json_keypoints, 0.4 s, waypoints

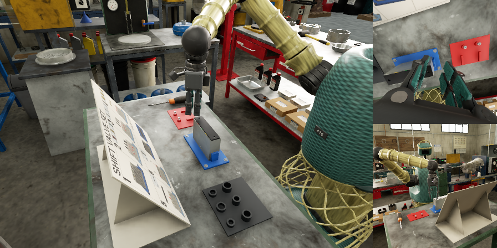R 676 -132 139, 1 0 -100, -38 -92 0, 36. Camera 876 511 554, -21 -78 -59, -97 26 1
{"arm": {"points": [675.1, -131.4, 259.0, 687.0, -105.9, 139.1, 665.6, -157.5, 139.0]}}

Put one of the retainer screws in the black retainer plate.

{"arm": {"points": [694.0, -192.8, 240.4, 685.6, -166.5, 120.3, 707.3, -218.1, 120.5]}}
